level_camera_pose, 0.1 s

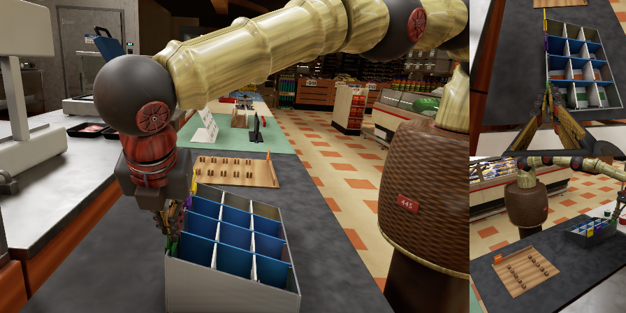R -95 276 462, 2 85 52, 100 0 -3, 3. Camera 425, 2 30 95, 100 -6 0
R476569366502585552600500497003

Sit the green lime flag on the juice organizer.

R476569365502585552600500497019
